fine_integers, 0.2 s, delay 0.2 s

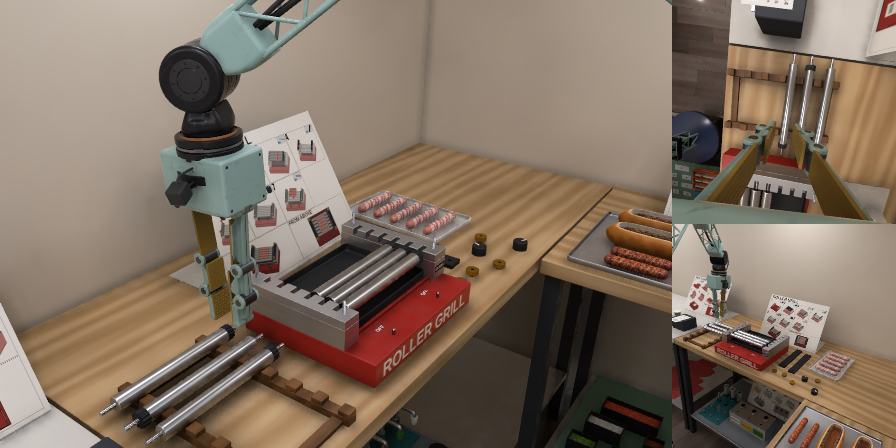R 822 448 159, -7 -1 -100, 100 1 -7, 34. Base. Camera 195 1043 688, 54 -73 -42, -80 -60 1
82243,44841,15927,-21768,-22092,898,3397,0,0,0

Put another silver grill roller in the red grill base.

81606,47835,10755,-22046,-22371,4,3396,1,1,0
